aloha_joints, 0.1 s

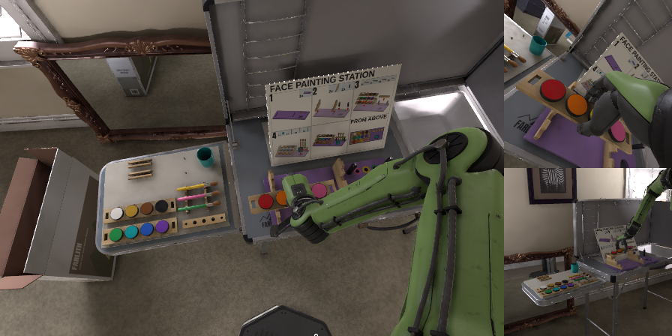R joints -61 78 111 -60 125, 221 -540 934, -6 -14 -99, 51 -86 9, 47, tips 14 14 124, 24 77 125, 6 77 125, -10 43 56. Torso joints 871. Base. Camera 228 -273 1691, 16 -38 -91, -94 -34 -2
[-1.064, 1.358, 1.930, -1.053, 2.180, 0.49, 0.014, 0.014, 0.124, 0.024, 0.077, 0.125, 0.006, 0.077, 0.125, -0.010, 0.043, 0.056, 0.871, 0.000, 0.000, 0.000]

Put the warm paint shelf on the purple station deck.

[-1.040, 1.336, 1.929, -1.059, 2.145, 0.34, 0.016, 0.038, 0.119, 0.022, 0.067, 0.124, 0.005, 0.064, 0.122, -0.010, 0.042, 0.057, 0.871, -0.036, 0.001, -0.036]
